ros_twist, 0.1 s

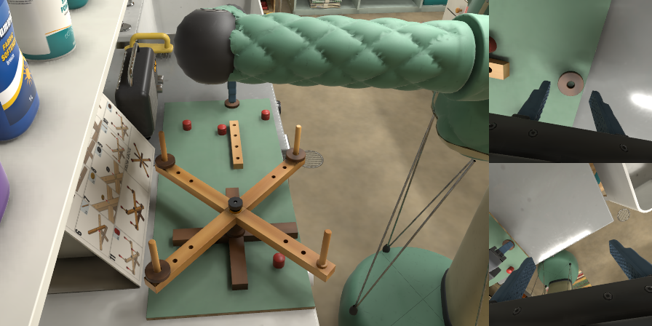R 733 -334 270, 0 0 -100, 0 -100 0, 110. L 698 -75 54, 0 1 -100, 31 -95 0, 59. Camera 399 1017 769, 17 -73 -66, -97 -24 1

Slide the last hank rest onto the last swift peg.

right_twist: {linear: {x: 0.000, y: 0.000, z: 0.000}, angular: {x: 0.00, y: 0.00, z: 0.00}}
right_gripper: {position: 0.110}
left_twist: {linear: {x: 0.000, y: -0.001, z: -0.040}, angular: {x: 0.00, y: 0.00, z: 0.00}}
left_gripper: {position: 0.059}
